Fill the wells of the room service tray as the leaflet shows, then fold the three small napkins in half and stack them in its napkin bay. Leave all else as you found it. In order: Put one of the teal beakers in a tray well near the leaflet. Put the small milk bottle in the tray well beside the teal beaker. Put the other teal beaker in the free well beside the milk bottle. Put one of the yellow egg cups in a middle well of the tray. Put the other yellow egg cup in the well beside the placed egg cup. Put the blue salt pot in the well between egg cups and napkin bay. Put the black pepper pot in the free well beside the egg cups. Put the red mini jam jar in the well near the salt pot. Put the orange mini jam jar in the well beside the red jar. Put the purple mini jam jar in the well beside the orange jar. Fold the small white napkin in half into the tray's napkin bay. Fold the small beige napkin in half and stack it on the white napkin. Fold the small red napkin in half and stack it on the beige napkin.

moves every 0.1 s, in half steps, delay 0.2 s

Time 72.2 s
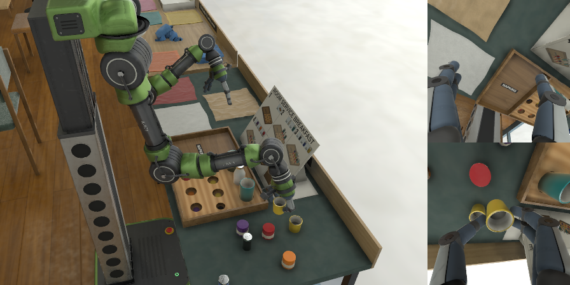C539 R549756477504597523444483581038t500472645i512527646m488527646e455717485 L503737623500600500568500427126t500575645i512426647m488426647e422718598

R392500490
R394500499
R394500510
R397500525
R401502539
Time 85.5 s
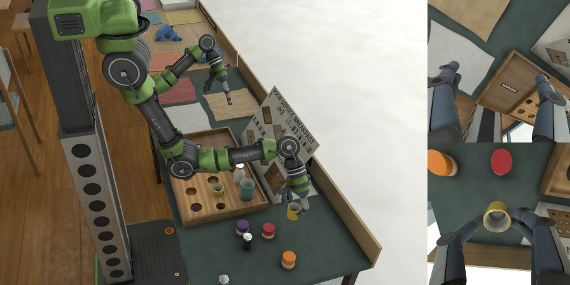C539 R564755474500600500450500586038t500468645i512522647m488523647e469714487 L503737623500600500568500427126t500575645i512426647m488426647e422718598

R393496501498488501500
R391498502498488501500
R394498503501488502500
R392500504501488502500
R393500509501488502500
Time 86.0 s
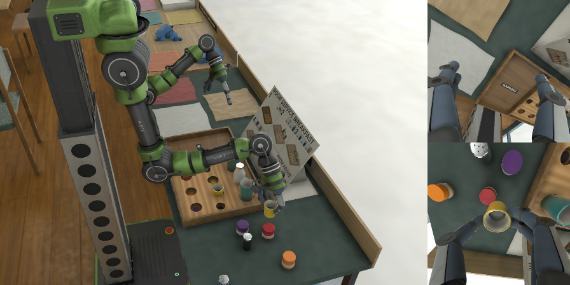C539 R542754475500600500442501582038t500468645i512522647m488523647e448718487 L503737623500600500568500427126t500575645i512426647m488426647e422718598

R395500515500486500500
R397498525500486500500
R404498540500486500500
R411500554500486500500
R424500570500486500500
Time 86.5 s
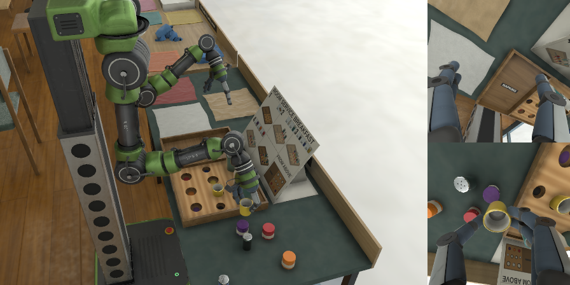C539 R522754478500600500435500576038t500468645i512522647m488523647e426718486 L503737623500600500568500427126t500575645i512426647m488426647e422718598

R433502580501486502500
R446502589501486502500
R455502595501486502500
R461500597501486502500
R462500599500486500500
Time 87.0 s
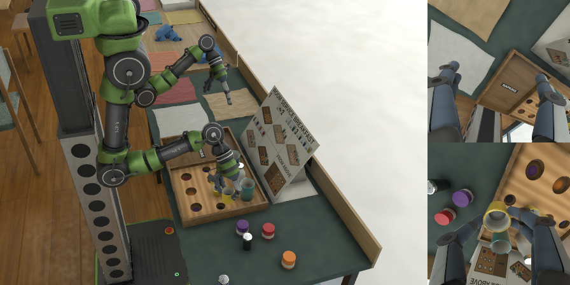C539 R508755496500600499427501569038t500468645i512522647m488523647e416715478 L503737623500600500568500427126t500575645i512426647m488426647e422718598

R465500600500488500500
R465502600502488499500
R465502600503488501500
R465502600503486501500
R466510597501488502500
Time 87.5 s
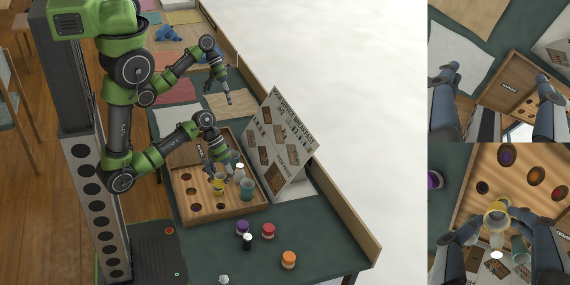C539 R502755514501600499422501563038t500468645i512522647m488523647e422716472 L503737623500600500568500427126t500575645i512426647m488426647e422718598

R468520589501488502500
R477536563
R485546536
R493544514
R497534502
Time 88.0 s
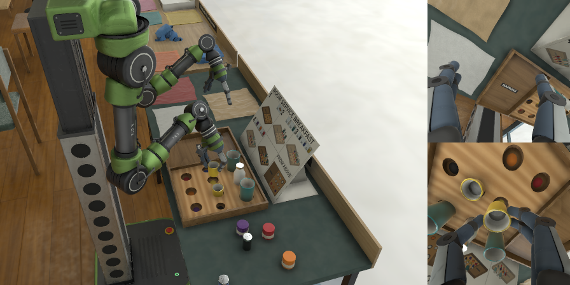C539 R497760530500600499418500557038t500468645i512522647m488523647e430717473 L503737623500600500568500427126t500575645i512426647m488426647e422718598

R497520499
hold
hold
Ri500494498
hold
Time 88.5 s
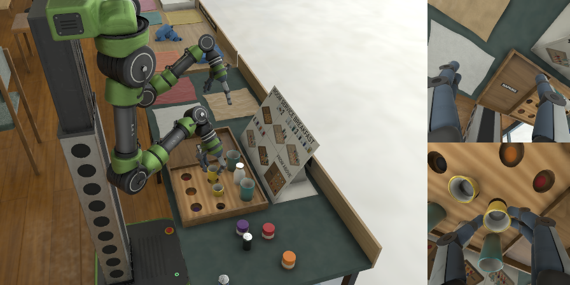C539 R496765531500600500418500557038t500468645i512523647m488523647e430717473 L503737623500600500568500427126t500575645i512426647m488426647e422718598

hold
R499500498
R499504498
R500508500
R498512501
R498512501
R497512499
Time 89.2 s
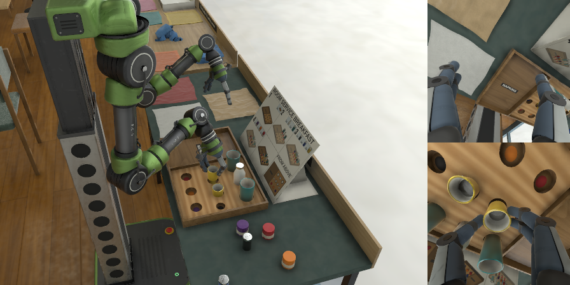C539 R497766531500600500418500557038t500468645i512523646m488523647e430717473 L503737623500600500568500427126t500575645i512426647m488426647e422718598

R497512499
R499512498
R499512498
R499512498
R497512499
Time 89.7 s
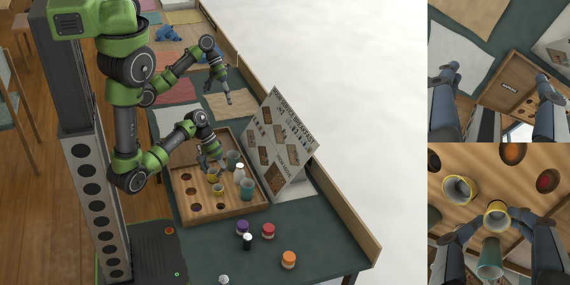C539 R497769531500600500418500557038t500468645i512523646m488523647e429717473 L503737623500600500568500427126t500575645i512426647m488426647e422718598

R497512499
R497512499
R499512498
R500512500
R500512500
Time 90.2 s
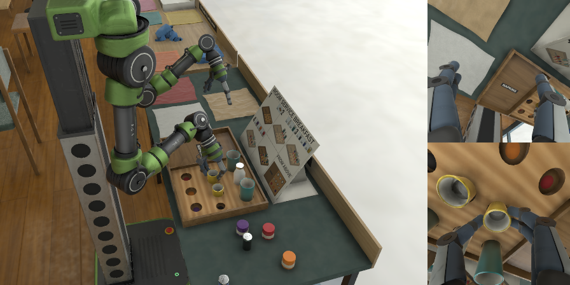C539 R496771531500600500418500557038t500468645i512523646m488523647e429717473 L503737623500600500568500427126t500575645i512426647m488426647e422718598

R498510501
R497512499
R499498498
hold
hold
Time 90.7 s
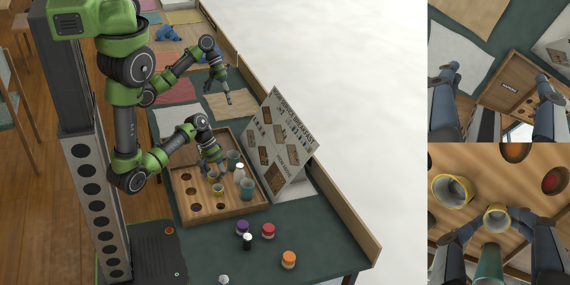C539 R497773531500600500418500557037t500468645i512522646m488523647e429717473 L503737623500600500568500427126t500575645i512426647m488426647e422718598

R497498499
R497498499
Ri500495499m500493497
Rt500507498i500496499m500494498
Rt500503500i500498500m500498500
Rt500499500i500501500m500501500
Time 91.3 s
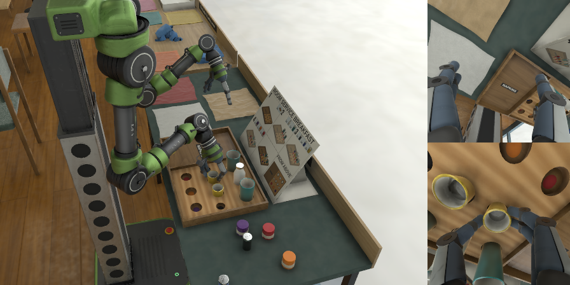C539 R497773531500600500418500557038t500468645i512523646m488523646e429717473 L503737623500600500568500427126t500575645i512426647m488426647e422718598

Rt500498500i500502500m500502500
Rt500497500i500503500m500503500
Rt500496500i500504500m500504500
Rt500492500i500512500m500512500
Rt500495500
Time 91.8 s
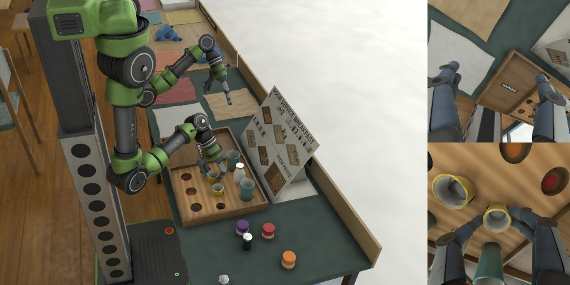C539 R497773531500600500418500557044t500465645i512526647m488527647e429717473 L503737623500600500568500427126t500575645i512426647m488426647e422718598

Rt500499500
Rm500503500
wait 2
R497496499 L497496499
R497486499e500486500 L497486499e500486500
R497470499e500470500 L499470498e500470500
